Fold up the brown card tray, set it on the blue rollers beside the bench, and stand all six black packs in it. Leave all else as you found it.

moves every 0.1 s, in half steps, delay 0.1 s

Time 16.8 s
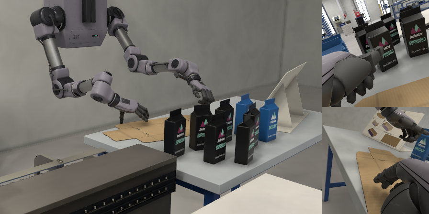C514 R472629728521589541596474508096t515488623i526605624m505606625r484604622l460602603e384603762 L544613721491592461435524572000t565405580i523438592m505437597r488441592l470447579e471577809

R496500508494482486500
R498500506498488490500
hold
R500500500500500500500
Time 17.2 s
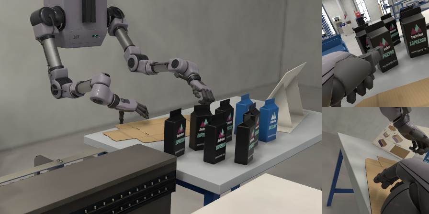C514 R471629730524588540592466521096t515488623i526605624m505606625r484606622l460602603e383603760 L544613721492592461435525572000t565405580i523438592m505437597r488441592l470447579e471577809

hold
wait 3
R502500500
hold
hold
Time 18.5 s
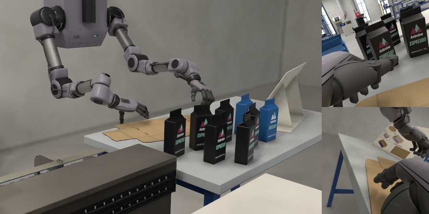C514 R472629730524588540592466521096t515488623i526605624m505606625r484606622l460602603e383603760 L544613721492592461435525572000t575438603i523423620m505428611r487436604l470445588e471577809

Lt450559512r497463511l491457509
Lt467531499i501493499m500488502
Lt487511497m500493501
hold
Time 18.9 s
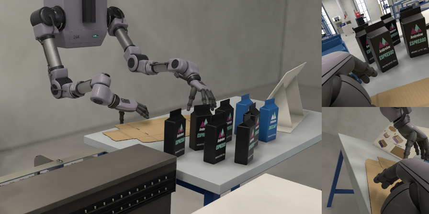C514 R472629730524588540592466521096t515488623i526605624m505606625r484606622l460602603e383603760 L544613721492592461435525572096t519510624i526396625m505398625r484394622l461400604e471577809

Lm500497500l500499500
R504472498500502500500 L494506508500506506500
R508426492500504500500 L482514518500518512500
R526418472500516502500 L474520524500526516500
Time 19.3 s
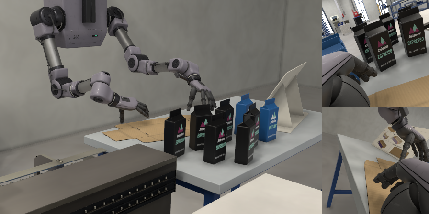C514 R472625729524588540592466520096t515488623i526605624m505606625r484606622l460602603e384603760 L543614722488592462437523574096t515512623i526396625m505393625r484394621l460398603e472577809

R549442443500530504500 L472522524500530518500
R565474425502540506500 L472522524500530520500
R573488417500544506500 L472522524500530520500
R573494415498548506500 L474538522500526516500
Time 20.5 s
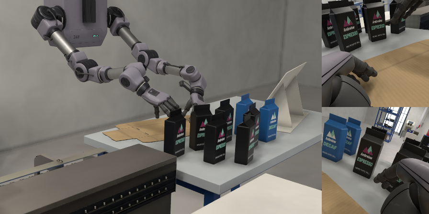C514 R511612684537592515580477445096t515488623i526605624m505606625r484606622l460602603e415578746 L534629730459586471462512592096t518515622i526396625m505393625r484394621l460398603e483572814

Lt495496501
Lt495496501
R500500500t507504502i500503499m500501500 Lt494496501
Rt535525501i501509496m500509499r500504499l500501500 Lt494495501
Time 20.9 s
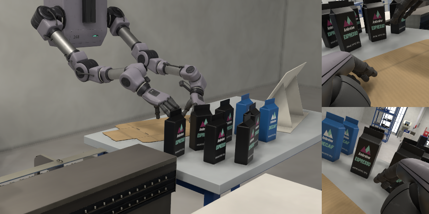C514 R511613684538592513578476443096t516488623i526606624m505606625r484606622l460602603e416578747 L534629730459586471462513591096t518514622i526396625m505393625r484393622l460398603e483572814

Rt556555488i503525486m500522495r498516494l499505497
Rt550580468i504532477m500538483r497525487l498510493 Lt493494501
R498500500t512587454i503529476m500535479r497525485l496517486
Rt486562463i502515485r498522482l496516484
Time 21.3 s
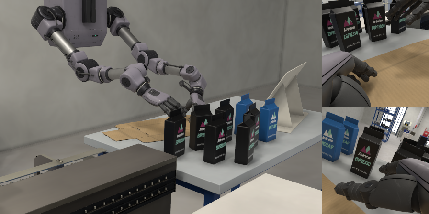C514 R511613684538592513578476443075t574539612i528628612m505631619r482622616l459607600e416578747 L534629730459586471461512591096t517515622i526396625m505393625r484393622l460398603e483572814

Rt478532481i501505495r499509492l499507493 Lt493493502r500501500
Rt487510496i500497503m500501499l499503496 Lt492492502
Rt494504500i498481512m500489509r501494505
Rt501499501i496457512m500464516r502477512l502492505 Lt492492502
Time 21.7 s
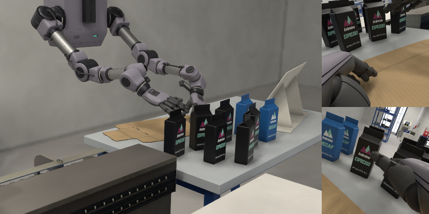C514 R511613683538592513578476443030t561601576i530640601m505652603r480640602l457618590e416578747 L533629730459586471461512591096t517514622i526396625m505393625r484393622l460398603e483572814

Rt503497502i495449501m500444510r504456510l506472510 Lt492491502
Rt505495503i497463492m500449497r504452502l509456504
Rt504495503m500471492r503466494l508464496
Ri500495497 Lt492491502
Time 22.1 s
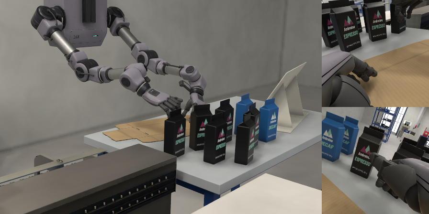C514 R511613683538592513578476443000t562598578i524583607m505590614r485590612l465581598e416578747 L533629730459586471461512591096t516513623i526396625m505393625r484393621l460398603e483572814

Rm500497498r501494496 Lr500502501
Ri500498499m500497499r500496497l501496497
Ri499489494m500488494r501487493l502489493 L484514514500498502500
Ri499487493m500485492r501486492l502488492 L468514528500494502500t492491502r500503501
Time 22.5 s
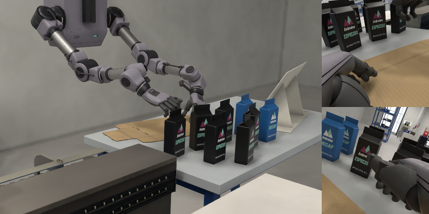C514 R511613683538592513578476443000t564595580i524580605m505583611r486578606l467568592e416578747 L533629730459586471461512591096t515513623i526396625m505393625r484393622l460398603e483572814

Ri499488492m500486492r501487492l502490493 L453516543500492500500r500502500
Ri500496497m500495497r500495497l501497497 L441520549498490500500r500499500
Rt500501500i500498498m500497498r500497498l500498498 L439520549498488502500t498503499
Rt498501500i500497498m500497497r500497498l500498498 L441520547498488502500t499508498
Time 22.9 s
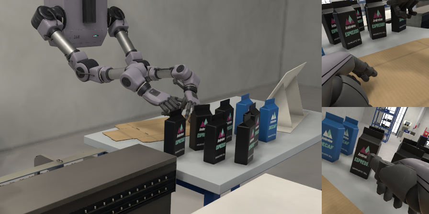C514 R512612683538592513578475443000t564595580i523567596m505568602r487564597l469557584e416578747 L527628737461587469455511589090t510500626i526396625m505393625r484394622l460398603e472586821

Rt496502499i500497497m500496497r500497497 L453520537496492502500t500511497
Ri500496497m500496497r500497497l500498498 L472518520496496500500t500512497
Rt495502499i500497497m500497497r500497497l500498498 Lt499511497
Rt495502499m500497497 Lt498509497
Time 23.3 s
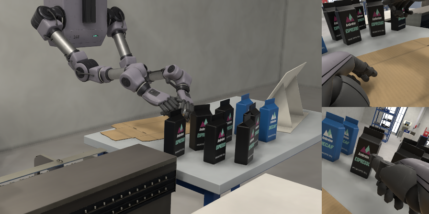C514 R511612683538592513578476443000t561597579i523563593m505564599r487560594l470555581e416578747 L520629742462587467450511586096t514509624i526396625m505393625r484394622l460398603e462595827

Rt504498501i500499500m500500499r500499499l500499498 Lt498507497
Lr500500499
Rm500501501
R496502504 Lt499501500
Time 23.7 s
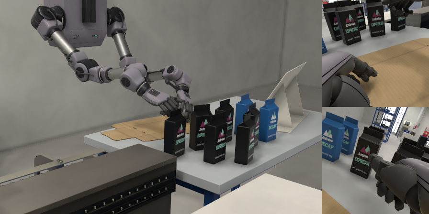C514 R511613683538592513578476443000t563596579i523561592m505563597r488559592l470554579e416578747 L520629742463586466450512586096t514516621i526396625m505393625r484392621l460398603e462595827

Ri500501500 Lt499500500r500502501
Lt499499500
Lt499498501r500502501
Lt499498501
L496506502t499497501r500503501
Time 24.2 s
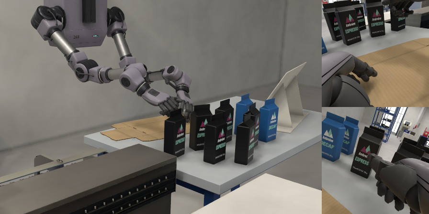C514 R511613684538592513578475443000t564596580i523562593m505563597r488559592l470554579e416578747 L520629742463586466451512586096t515516621i526396625m505393625r484392621l460398603e462595828

L504488492500504502500t499496501
L516472480500510502500t499495501
L533474460500516500500t500497501r500501500
L545490449500520498500t501500500r500499500
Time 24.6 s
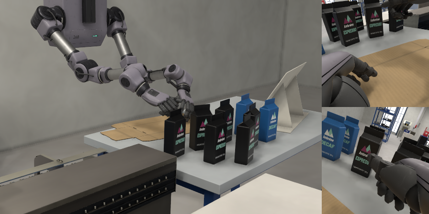C514 R511613684538592513578476443000t564596580i523562593m505563597r488559592l470554579e415578747 L521627741460586468454511588096t514512623i526396625m505393625r484395622l460398603e465593825

L541508451500520500500
R500502500 L533520460500516500500
L520524476500508500500
L510522492500502498500
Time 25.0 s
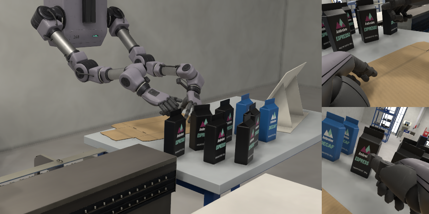C514 R511613684538592512578475443000t564596580i523562593m505563597r488559592l470554579e416578747 L529628731456586474466511594096t515512623i526396625m505393625r484394622l460398603e481575815

L502516500
L496514504
L486514516502496500500
L472514530502490502500
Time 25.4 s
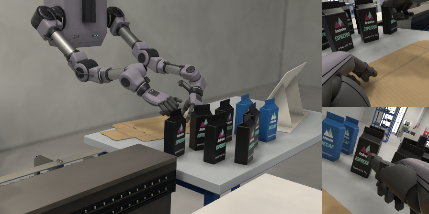C514 R511613684538592513578475443000t564596580i523562593m505563597r488559592l470554579e416578747 L531629729457586474468512594096t517513622i526396625m505393625r484394622l460398603e484570813

L459514541502488502500t497500500
L449514549500486502500t497500500r500501500
L443514555500482502500r500502500
L441512559500482502500r500503500
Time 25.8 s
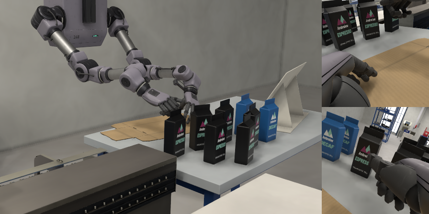C514 R511613684538592513578476443000t564596580i523562593m505563597r488559592l470554579e416578747 L525629736459587472461511591096t516510623i526396625m505393625r484391621l460398603e472586821

L439512561500482502500t498503498
L441512561500482502500t498504498
L443512559498482502500r500502501
L443512557498482502500t498503499r500503501
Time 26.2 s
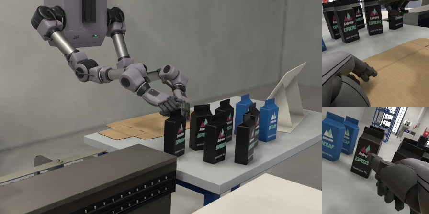C514 R511613684538592513579476443000t564596580i523562593m505563597r488559592l470554579e416578747 L515629747463587467449511585096t516509623i526396625m505393625r484392621l460398603e455599831

L445512555500484502500t498501499r500503501
L461512539500490502500t497500500r500503501
L478512520t497499500
Lt497499500r500504502
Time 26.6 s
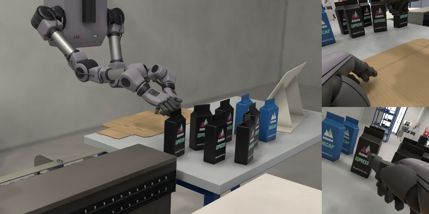C514 R511613684538592513579476443000t564596580i523562593m505563597r488559592l470554579e416578747 L506629756467586462440512579096t516509623i526396625m505393625r484392621l460398603e441604838

Lt497500500
Lr501505502
hold
Lt496500500r501506502
hold
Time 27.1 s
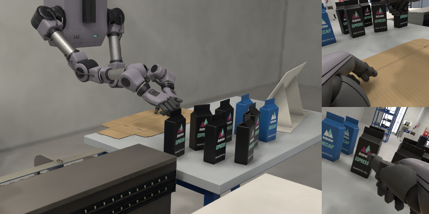C514 R511613684538592513578475443000t564596580i523562593m505563597r488559592l470554579e416578747 L506629757467586462439512579096t517507623i526396625m505393625r484392622l460398603e441605839

Lr501507502
L502512496502502500500
L516512484502506500500
L528512476500510502500t495498500
L534512474502510504500
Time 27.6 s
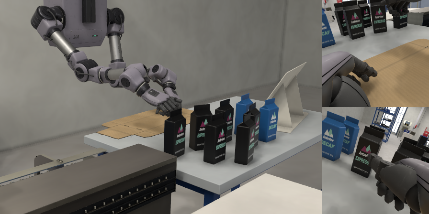C514 R511613684538592513578476443000t564596580i523562593m505563597r488559592l470554579e416578747 L508629754467587462442512580096t516511623i526396625m505393625r484395622l460398603e443604837

L534512474502510504500r500504501
L530510474502510502500
L514496486500512500500r500503500
L492474500496516498500
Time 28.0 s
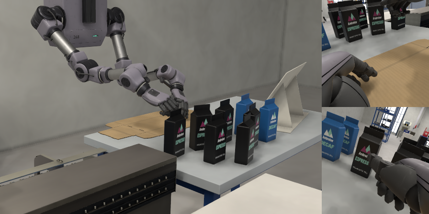C514 R511613684538592512578475443000t564596580i523562593m505563597r488559592l470554579e416578747 L515629749464587465448512584096t515511622i526396625m505393625r484395622l460398603e454600833

L474468510492526492500r500501500
L466478516490534488500t502503500r500497499
L462492519488538488500t503504500r500496499
L460496521488538488500t503504500
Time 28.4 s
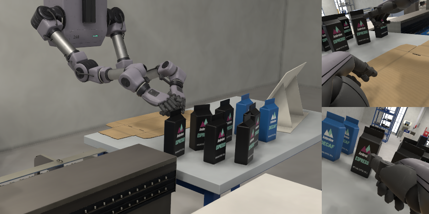C514 R511613684538592513578476443000t564596580i523562593m505563597r488559592l470554579e416578747 L509624751463587468467520592096t513509623i526396625m505393625r484396622l460398603e456600834

L460496521488538488500
L460496519488538488500
L462494519488538488500
L462494519488538488500
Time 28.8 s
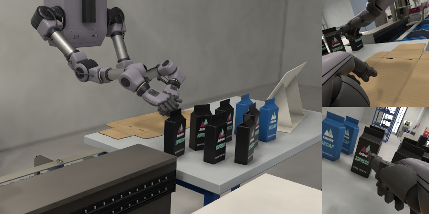C514 R511613684538592513578476443000t564596580i523562593m505563597r488559592l470554579e416578747 L501623755463588470495530595096t515512623i526396625m505393625r484394621l460398603e456602839

L472496514492528492500
L486500506496512496500
hold
hold
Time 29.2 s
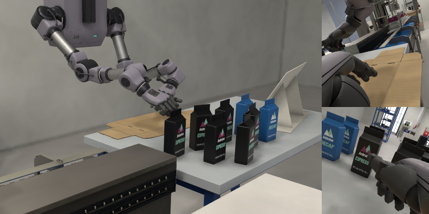C514 R511613684538592513578476443000t564596580i523562593m505563597r488559592l470554579e416578747 L496623757463588472512535593096t515512623i526396625m505393625r484394621l460398603e456602840

L500512500
L500522500
L500524500
L500518500
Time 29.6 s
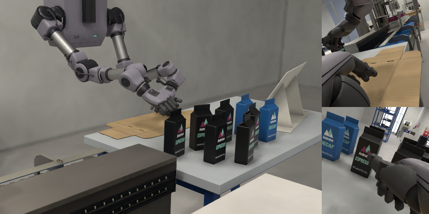C514 R511613684538592513578476443000t564596580i523562593m505563597r488559592l470554579e416578747 L496626757463588472511535593096t515512623i526396625m505393625r484394621l460398603e456602841

L500518502
L498516502
hold
L500504500
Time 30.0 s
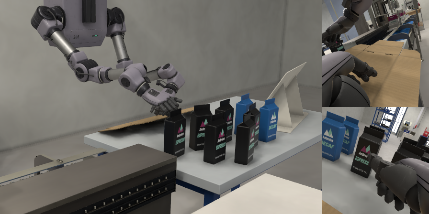C514 R511613684538592513578476443000t564596580i523562593m505563597r488559592l470554579e416578747 L496629757463588472511534593096t515512623i526396625m505393625r484394621l460398603e456602841

hold
L500502500t499500500
R500504502
R500518510504504500500
R498534520506508502500
R496546520506508504500 Lt498500500
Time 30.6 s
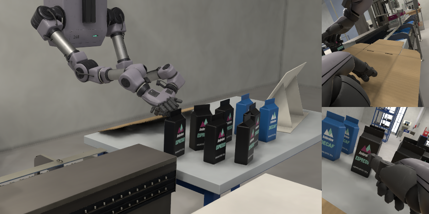C514 R511614685538592513578476442000t564596580i523562593m505563597r488559592l470554579e415579748 L496629757463588472511534593096t516512623i526396625m505393625r484394621l460398603e456602841

R496548514504504504500 Lr500499501
R494548508504502506500 Lr500500501
R492544510506500506500
R482530516508500510500
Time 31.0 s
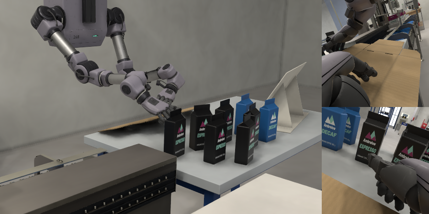C514 R510624688535592515576481438000t564596580i523562593m505563597r488559592l470554579e415580750 L496629757463588472511534593096t515512623i526396625m505393625r484393622l460398603e456602841

R472516524510500514500
R468506530510500514500 Lt498500500
R470504530512500514500 L502502500500504498500r500501500
R484512516510500512500 L512500500506512492500
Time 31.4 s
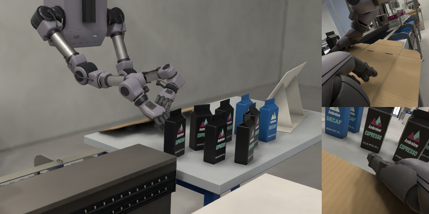C514 R505628693528594521577491437000t564596580i523562593m505563597r488559592l470554579e413583753 L496629757463588472511534593096t515513623i526396625m505393625r484393622l460398603e456602841

R500520500508500510500 L526498500512522486500
R510524492506500508500 L534494500516526480500
R512520490506500508500 L534494500516528480500t496500500
R506514494 L532496502516528480500
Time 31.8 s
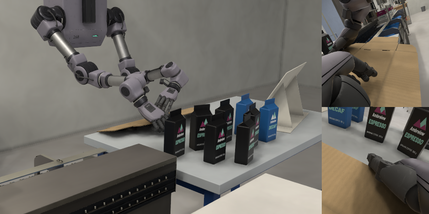C514 R503632695521594527578501437000t564596580i523562593m505563597r488559592l470554579e415581751 L500629758468593483525526593096t517513623i526396625m505393625r484394622l460398603e461599835

L528498502516526480500t496499500
L516502500518518484500t497499500
L504506498518508490500
L498510498518500492500t501500500
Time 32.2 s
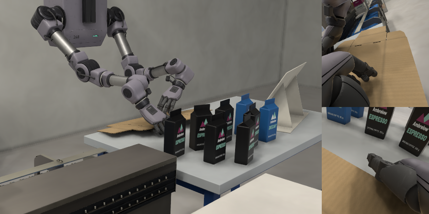C514 R504634694519594529578504437000t564596580i523562593m505563597r488559592l470554579e416579749 L506628759478597497542512590096t513512623i526396625m505393625r484394622l460398603e466593826

Ri500499499 L496514498518500492500t502501500
L494524502518500492500r500501500
Ri500498498 L494534506518500494500t502500500
Ri500498497 L492536508t501500500
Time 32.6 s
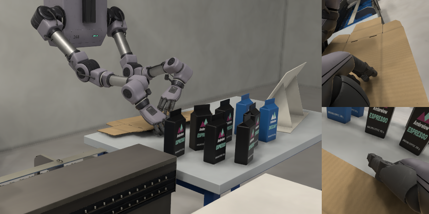C514 R504634694519594529578504437000t564596580i523563594m505563597r488559592l470554579e416578749 L507629759485599508545500590096t514512623i526396625m505393625r484393621l460398603e463591822

Ri500498496 L492534508514498500500m500502502r500502501
Ri500498496
Lr500503502
Ri500498496 Lm500503503
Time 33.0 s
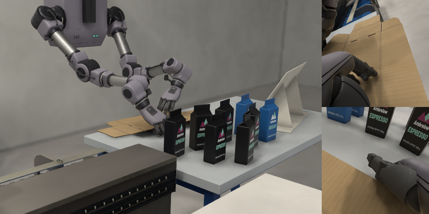C514 R504634694519594529578504437000t564596580i523562594m505563597r488558592l470554579e416579749 L507630759486599508545499589096t515512623i526396625m505392623r484392621l460398603e463592822

Lr500504502
L492530506m500504503
Lm500504503
Lm500504503r500504501
Lm500504504
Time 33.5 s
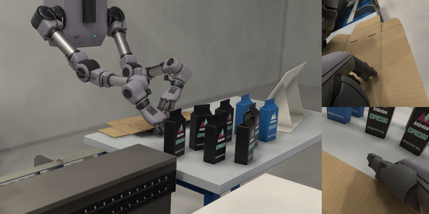C514 R504634694519594529578504437000t564596580i523561593m505563597r488558592l470554579e416579749 L507629759486599508545499589096t515513623i526396625m505393624r484393622l460398603e463592822

R488486508502504502500i500499496 Lr500504501
R470472522504510502500 Lm500504504
R457466535506508500500i500499497
R451470543508500496500
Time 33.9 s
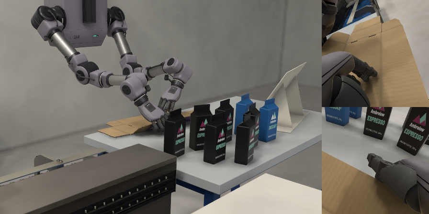C514 R501630697520593530575505434000t564596580i523563592m505563597r488559592l470554579e415582752 L507629758486599508545499589096t515512623i526396625m505393625r484395622l460398603e463591822

R451480547508492488500 Lr500501500
R449494551506488482500 Lr500499500
R449512553504488478500i500496497
R451532553502490476500l500499500 Lm500504503r500498499
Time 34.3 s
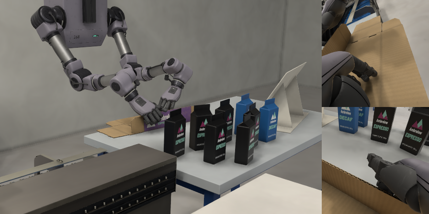C514 R493626706527590534578500438000t564596580i523562590m505563597r487560593l470554579e406592761 L507629758485599508546499589096t515512623i526396625m505393625r484395622l460398603e463591822

R461536543502492480500i500500501
Ri500501503
R500506500504502506500r500496500 Lr500499500
R520488480504508518500l500500501
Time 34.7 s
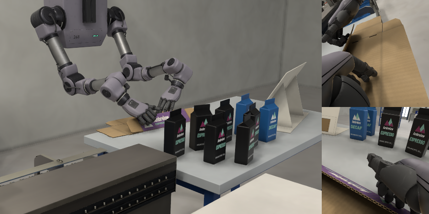C514 R488628711536587535581490442000t564596580i523561591m505563597r487561592l470553579e396599767 L506629758485599508546499589096t515512623i526396625m505394625r484394621l460398603e463591822

R537480457504508518500i500501500r500496500 Lm500502503
R547484445500504512500
R541482445496502504500
R533466456492498494500r500501500
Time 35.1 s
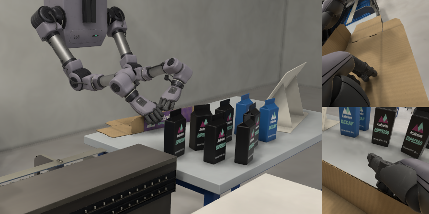C514 R496625702527590535579500439000t564596580i523562592m505563597r488557592l470553580e406591759 L506629758485599508546499589096t515512623i526396625m505393625r484393622l460398603e463591822

R525446464490496486500
R514434474486494482500r500502500 Lm500504503
R494434496486492478500
R470444522488490476500
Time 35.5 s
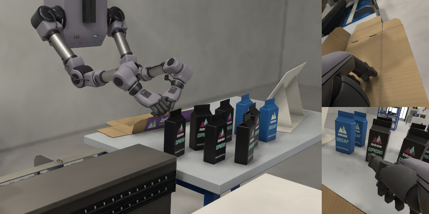C514 R502612695535589529581487442000t564596580i523562592m505563597r488558592l470553580e409586752 L506629759485599508546499589096t515512623i526396625m505393625r484393622l460398603e463591822

R455454541490486476500
R451456547490484476500
R461466535494488480500
R480486516
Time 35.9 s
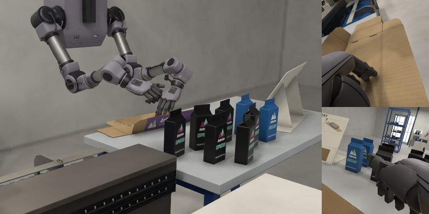C514 R494602703548584525581468452000t564596580i523562592m505563597r488559592l470553580e401594759 L506629759485599508545499589096t515512623i526396625m505393625r484393622l460398603e463591821

hold
R498502500 Lm500504502
hold
hold
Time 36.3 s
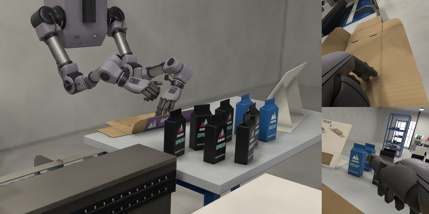C514 R493601704550583526581466453000t564596580i523562592m505563597r488559592l470553580e399596760 L506629759485599508545499589096t515512623i526396625m505393625r484393622l460398603e463591822

Lm500504503
R496502500
R496502498
hold
hold
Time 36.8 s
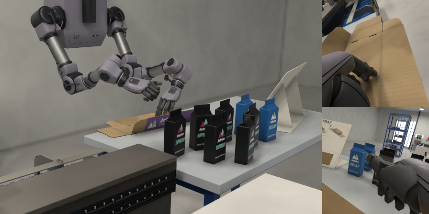C514 R493601703550583526581466453000t564596580i523562592m505563597r488559592l470553580e398596759 L506630758485599508545499589096t515512623i526396625m505393624r484393622l460398603e463591821

Lm500504504
Rt501499500i500500501
Rt513484509i501509511m500504504r500501502
Rt516446528i502532521m500520512r499511511l499504507
Rt490407537i505557514m500547514r497536519l496522520
Rt446391521i505557500m500561503r495558513l490551516
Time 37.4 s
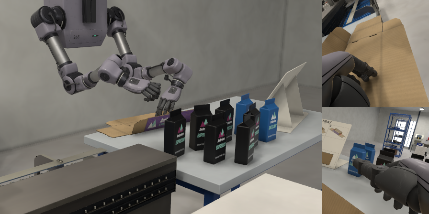C514 R493601703550583526581466453000t577577591i523573606m505570603r487562596l470554582e398596759 L506629759485599508545499589096t515512623i526396625m505393625r484393622l460398603e463591821

Rt442418501i504536491r495559498l487560498
Rt460456488i502515492m500521493l490546482 Lm500505503
Rt484483489i501505497m500508496r498516491l496520486
Rt492495494l499506493
